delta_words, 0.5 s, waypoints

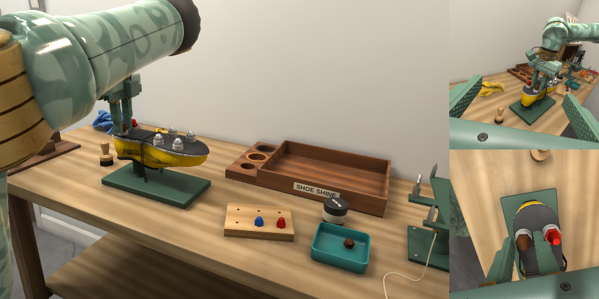R -239 271 785, 1 100 2, 38 -2 93, 27. L -528 134 794, 97 7 25, 25 1 -97, 110. Base. Camera 1189, 1 38 92, 100 -3 0

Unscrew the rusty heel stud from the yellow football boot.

R left 1 up 1 cw 67 tipleft 1 L right 0 tipaway 0 B500500500
